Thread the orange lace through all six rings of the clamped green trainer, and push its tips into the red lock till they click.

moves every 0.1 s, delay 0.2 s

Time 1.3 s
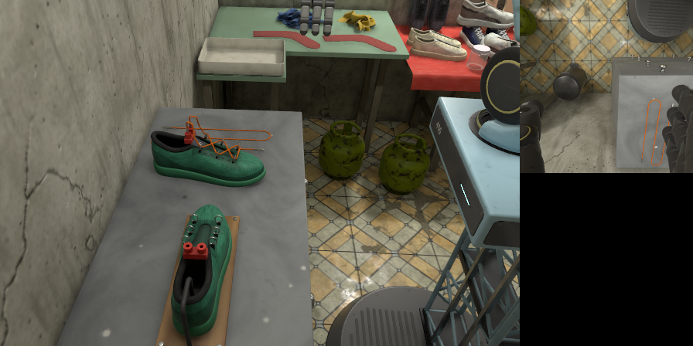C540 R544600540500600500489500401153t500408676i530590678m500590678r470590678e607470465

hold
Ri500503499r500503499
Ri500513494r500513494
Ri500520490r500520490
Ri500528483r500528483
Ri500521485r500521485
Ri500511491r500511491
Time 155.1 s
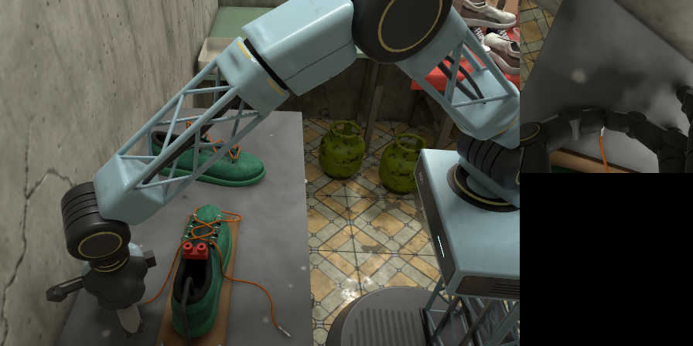C540 R445670358494599513458485589000t500486657i530595677m500506659r470594676e540536377

Rt500499500m500501500
Rt500498500m500501500
Rt500497500m500503500
Rt500494500i500506497m500508500r500509496
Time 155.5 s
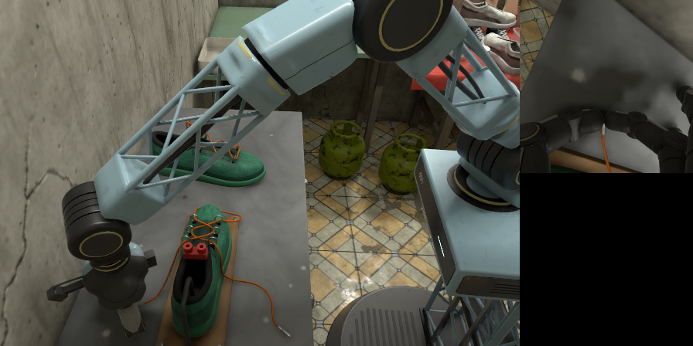C540 R445670359494599513458486589000t500485658i530595676m500507660r470594676e540536377

Rt500491500i500521488m500512500r500517491
Rt500491500i500521488r500517490
R501500500499500499500t500492501i500518488r500516489
R506500502495500498500t500494501i500512491r500513491
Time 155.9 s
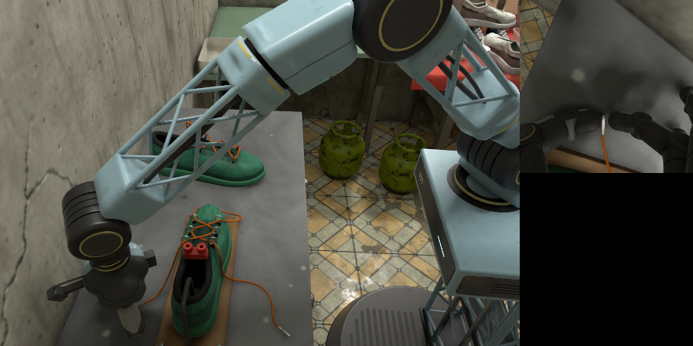C540 R445670359494599513458486589014t500479657i530607670m500516660r470605671e540536377

R511500505491500496500t500495501i500508493m500502500r500510493
R514500507491500496500i500505495r500507495
R513501506493500497500t500500501r500504496
R510503503t500503500i500502498
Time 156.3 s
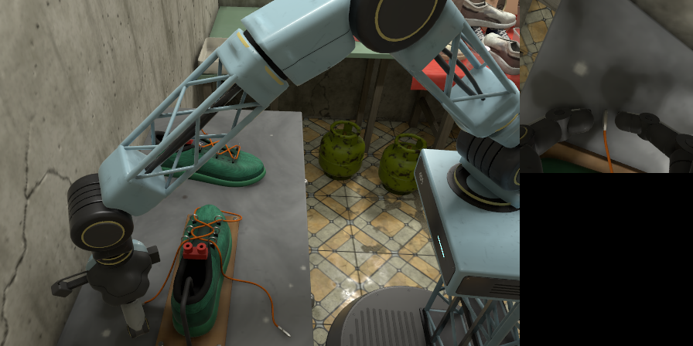C540 R448670360498600504457495590025t500472658i530622659m500521660r470621660e540533385

R504503502499500499500t500505500
R501503500t500505500
hold
Rt500501500i500499501m500498500r500500501
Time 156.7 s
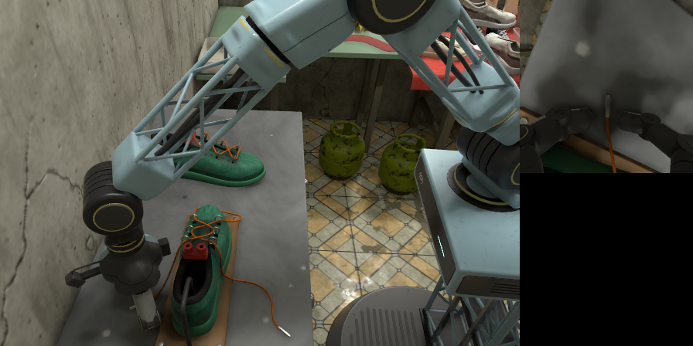C540 R452671361500600500457500590024t500475657i530624657m500521659r470624657e540532387

Rt500501499i500496504m500495498r500498502
R499502501t500503498i500493506m500492497r500493506
R498501501i500492506r500493506
R496500501t500503500i500492506m500495499r500492506
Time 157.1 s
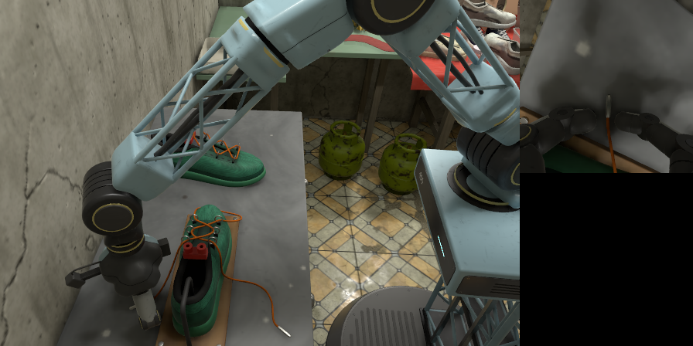C540 R451671361500600500457500590017t500477656i530622659m500517658r470622659e540533387

Rt500503500i500492506m500497500r500492506
Rt500503500i500492506m500497500r500492506
Rt500504500i500492506m500497500r500492506
Rt500504500i500492505m500497500r500492506
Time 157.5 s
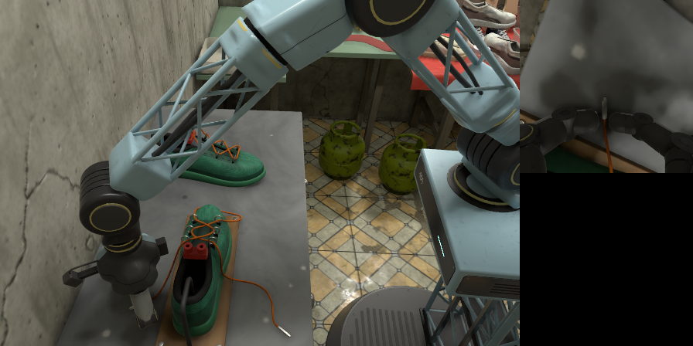C540 R450670361499600501458499591008t500481656i530617663m500512657r470617663e540533387

Rt500504500i500492505m500497500
Rt500504499i500492505m500497500r500492505
Ri500492505m500497499r500492505
Rt500503499i500492505m500497499r500492505
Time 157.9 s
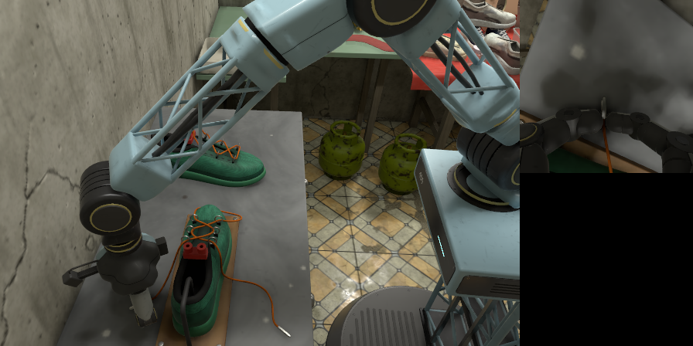C540 R450670361499600502457498590000t500485656i530614665m500508657r470615665e540533386

Rt500503500i500492505m500497500r500492505
R500500500500500500500i500492505m500497500r500492505
Rt500503500i500492505r500492505
Rt500504499i500492505m500496499r500492505
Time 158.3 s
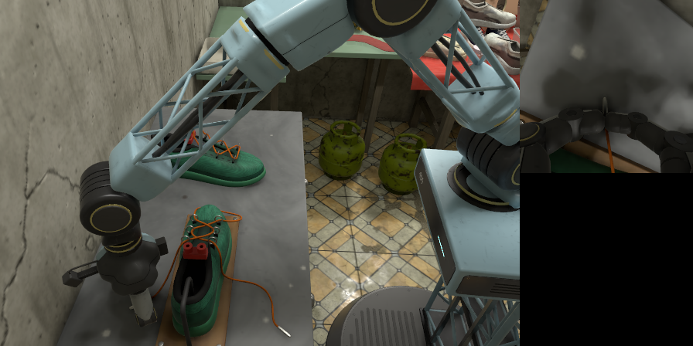C540 R450670361498600503457497590000t500487656i530610667m500507657r470611667e541532385

Ri500492505r500492505
Rm500495498r500492505
Ri500492505r500492505
Rt500500501i500494503m500500501r500494503
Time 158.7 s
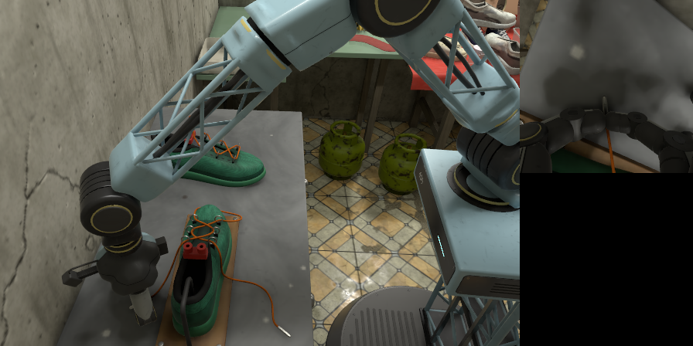C540 R450670362498600503457496590000t500488657i530607670m500507658r470608669e541532385

R501502498497500498500t500498500i500495503m500503501r500495503
R502501496495500497500t500493500i500505497m500509501r500505497
R501501497495500497500t500488500i500509494m500515501r500506496
Rt500488501i500511492m500514501r500510493
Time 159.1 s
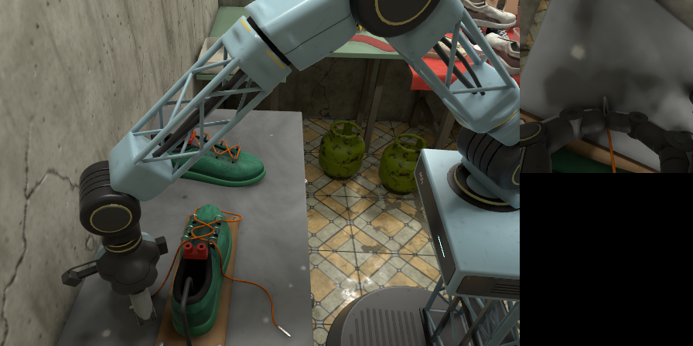C540 R450669361499600502457498590002t500485657i530609669m500510659r470609669e541532386

R500502500i500512491r500511492
Rt500496500i500513490r500512491
Ri500507494m500501500r500508493
Ri500502498r500503497
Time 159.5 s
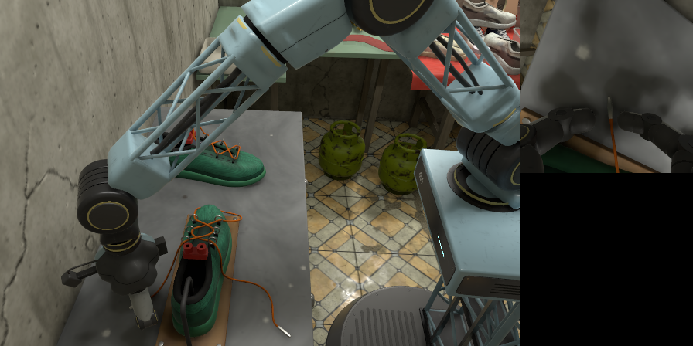C540 R451670360501600499457501590026t500475658i530623659m500524660r470623659e540533387

Rr500501499
Rr500501499
R500501500r500502498
R500504500
R500505500
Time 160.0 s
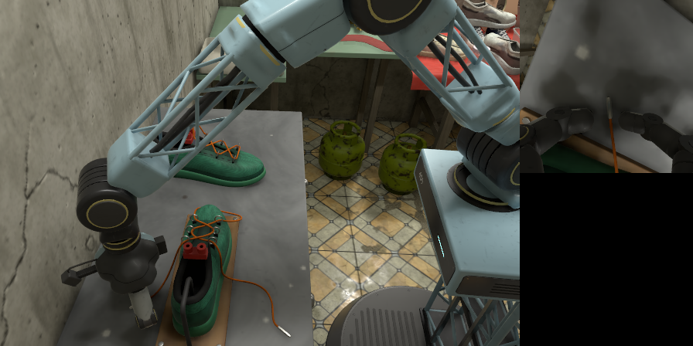C540 R451670360501600499457502590027t500474658i530625657m500524660r470623658e539533388

R500505500r500502498
hold
R501504500
Rm500500502r500503497
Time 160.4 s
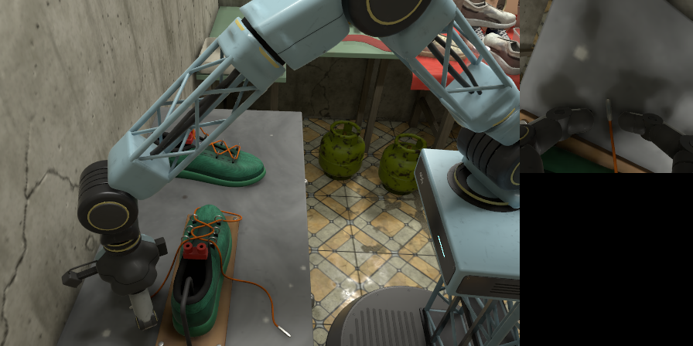C540 R450671360500600499457501590026t500474657i530625657m500523659r470623658e539533388

Rt500501501
Rt500500501m500501502
R500504501t500503500m500497501r500502498
R500503502t500505500m500496501
R500503502m500496501
Rm500496501r500502498
Rt500503501m500496501
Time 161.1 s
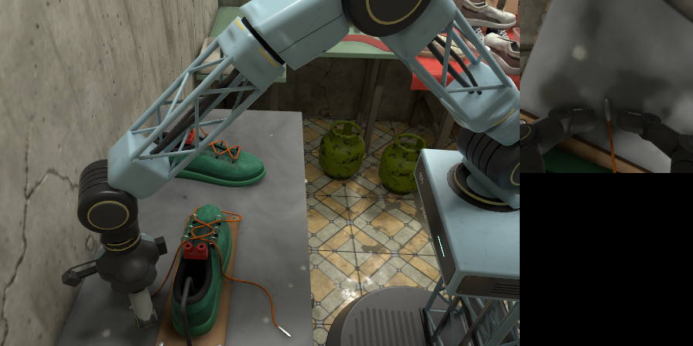C540 R450671361501600499457501590020t500477657i530625657m500520659r470623659e539533388

Rm500496501
Rt500503500m500496501
Rt500504500m500496501
Rt500504500m500495500
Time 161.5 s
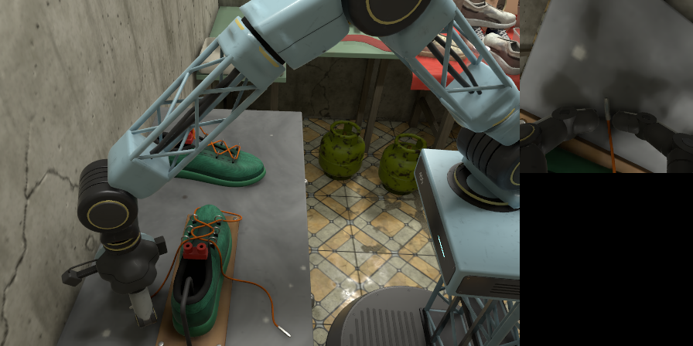C540 R450671361501600499457501590013t500480658i530625657m500516660r470623659e539533388

Rt500504500
Rt500504500m500496500
Rt500504500m500496501
Rt500504500m500496501
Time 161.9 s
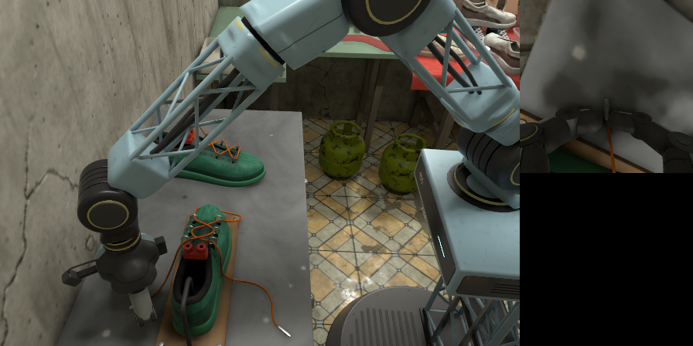C540 R450671361501600499457501590004t500484658i530625657m500511659r470623659e539533388

Rm500497501
Rt500504500
Rt500500499i500499501m500499499
Rt500501499i500496504m500496498r500499500
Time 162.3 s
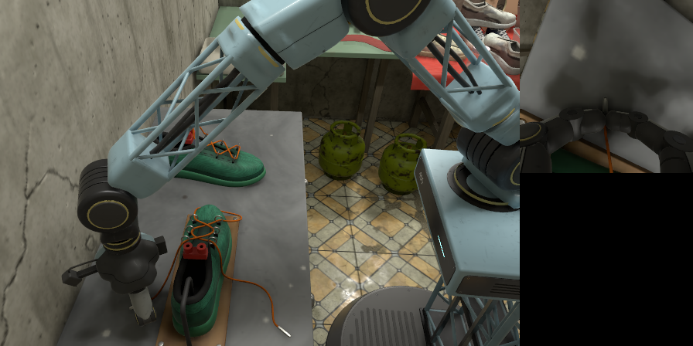C540 R450671361501600499457501590000t500487658i530625657m500508660r470623659e539533388

Ri500494505r500497503
Rt500502499i500493506r500495504
Ri500492506m500496498r500495504
Rt500503499i500492506m500495498r500493506
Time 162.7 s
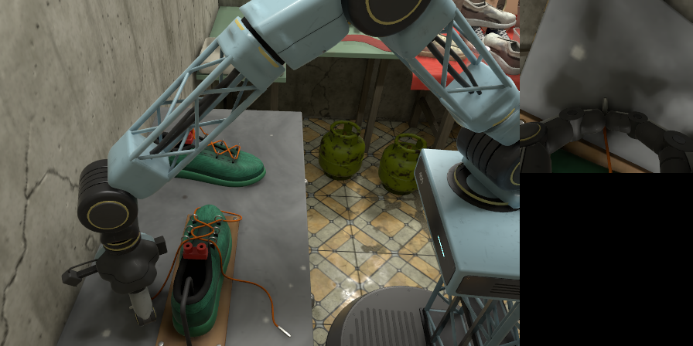C540 R450671361500600499457501590000t500487657i530621660m500508659r470622660e539533388

R501496500499500500500
R501484501499499502500t500504498i500492506m500493497r500492506
R501482501i500492506m500493496r500492506
R501489501t500505498i500492505r500493505
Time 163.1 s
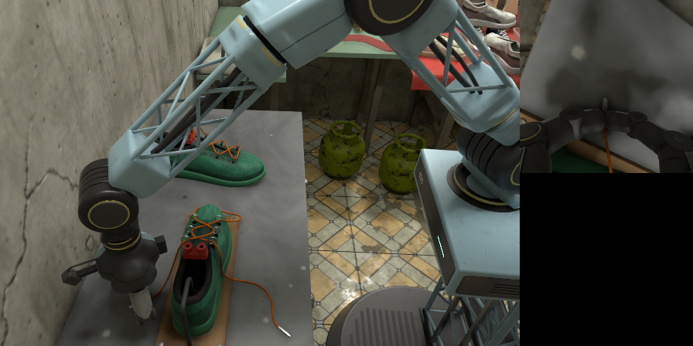C540 R450668361499600500457500590000t500487658i530615665m500507660r470615665e541531388

Ri500492505r500492505
Ri500492505
Ri500492505m500492496r500495503
Ri500492504r500495503
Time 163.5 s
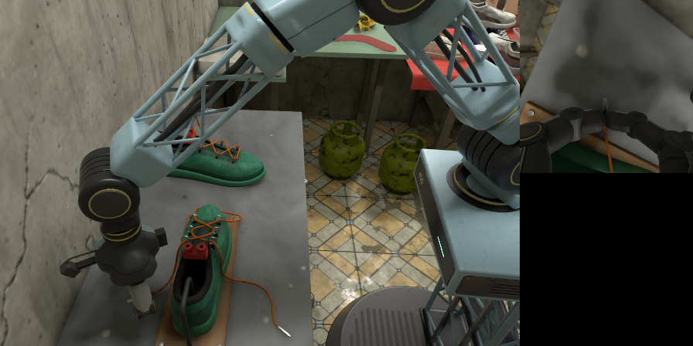C540 R450665361498600499457500590000t500487658i530605671m500507660r470606671e542530389

hold
R501495501500499501500t500508496m500488493r500499500
R501475503501498504500t500509495i500505498m500486491r500503498
R502456504501497507500t500510494i500508496m500485490r500504497
